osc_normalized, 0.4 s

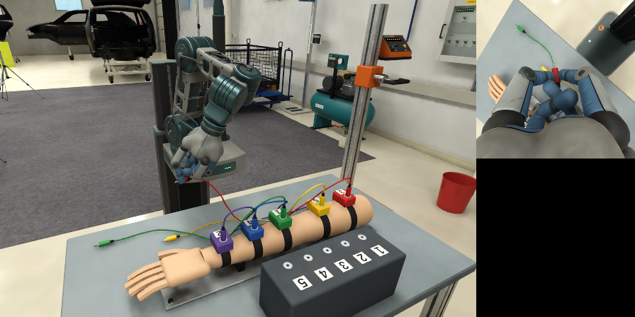R 467 -154 168, -23 -36 -90, 6 92 -38, 0, tips 0 -15 157, 19 0 160, 0 -15 128, 24 0 98. Base. Camera 1150 -339 552, -81 40 -42, 44 90 1

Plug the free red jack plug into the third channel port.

[0.461, 0.311, 0.339, 0.220, -0.411, -0.276, 1.00, 0.000, 0.000, 0.000, 0.000, 0.000, 0.000, 0.000, 0.000, 0.000, 0.000, 0.000, 0.000, 0.000, 0.000, 0.000]
